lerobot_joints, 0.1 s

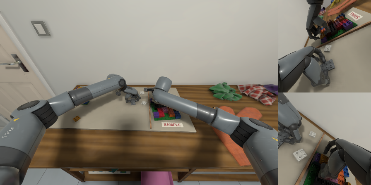R joints 59 44 -60 98 38 -75 68, 665 -83 41, 1 1 -100, 100 -4 1, 19, tips 17 22 108, 26 70 109, 6 44 75, -13 40 66. L joints 66 47 -63 83 94 -54 -25, 661 76 16, 0 0 -100, -40 92 0, 14, tips 17 -25 108, 26 -66 109, 6 -44 66, -13 -41 59. Torso joints 537. Base. Head 3 38. Camera 136 4 505, 79 4 -61, 5 -100 0
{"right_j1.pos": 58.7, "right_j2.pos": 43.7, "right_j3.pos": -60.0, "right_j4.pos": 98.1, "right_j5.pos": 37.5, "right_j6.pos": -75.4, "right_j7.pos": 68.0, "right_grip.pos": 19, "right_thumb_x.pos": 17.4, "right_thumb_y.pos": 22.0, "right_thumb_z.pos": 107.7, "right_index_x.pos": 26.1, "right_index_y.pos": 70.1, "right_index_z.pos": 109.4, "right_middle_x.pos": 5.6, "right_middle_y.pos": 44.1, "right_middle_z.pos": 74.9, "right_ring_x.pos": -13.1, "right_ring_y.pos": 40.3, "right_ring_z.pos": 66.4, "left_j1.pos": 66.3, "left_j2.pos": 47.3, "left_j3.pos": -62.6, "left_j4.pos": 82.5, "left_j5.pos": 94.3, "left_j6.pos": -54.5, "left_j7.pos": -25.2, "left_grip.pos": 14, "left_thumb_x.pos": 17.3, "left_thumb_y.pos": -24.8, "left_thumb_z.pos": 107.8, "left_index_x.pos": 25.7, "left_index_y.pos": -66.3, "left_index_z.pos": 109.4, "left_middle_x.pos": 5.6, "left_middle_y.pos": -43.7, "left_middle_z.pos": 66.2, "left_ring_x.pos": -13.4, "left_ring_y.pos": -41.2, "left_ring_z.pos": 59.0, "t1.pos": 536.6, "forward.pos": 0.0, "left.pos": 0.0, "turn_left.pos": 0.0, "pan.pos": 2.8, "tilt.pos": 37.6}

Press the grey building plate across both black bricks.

{"right_j1.pos": 58.7, "right_j2.pos": 43.6, "right_j3.pos": -60.1, "right_j4.pos": 98.1, "right_j5.pos": 37.6, "right_j6.pos": -75.3, "right_j7.pos": 68.0, "right_grip.pos": 19, "right_thumb_x.pos": 16.6, "right_thumb_y.pos": 22.2, "right_thumb_z.pos": 107.8, "right_index_x.pos": 25.7, "right_index_y.pos": 70.0, "right_index_z.pos": 109.4, "right_middle_x.pos": 5.6, "right_middle_y.pos": 44.2, "right_middle_z.pos": 74.4, "right_ring_x.pos": -13.3, "right_ring_y.pos": 40.3, "right_ring_z.pos": 66.5, "left_j1.pos": 66.2, "left_j2.pos": 47.2, "left_j3.pos": -62.7, "left_j4.pos": 82.4, "left_j5.pos": 94.3, "left_j6.pos": -54.4, "left_j7.pos": -25.4, "left_grip.pos": 0, "left_thumb_x.pos": 17.4, "left_thumb_y.pos": -28.2, "left_thumb_z.pos": 106.4, "left_index_x.pos": 24.7, "left_index_y.pos": -61.1, "left_index_z.pos": 107.3, "left_middle_x.pos": 5.6, "left_middle_y.pos": -44.8, "left_middle_z.pos": 64.6, "left_ring_x.pos": -13.2, "left_ring_y.pos": -41.2, "left_ring_z.pos": 58.9, "t1.pos": 536.6, "forward.pos": 0.0, "left.pos": 0.0, "turn_left.pos": 0.0, "pan.pos": 2.8, "tilt.pos": 37.6}
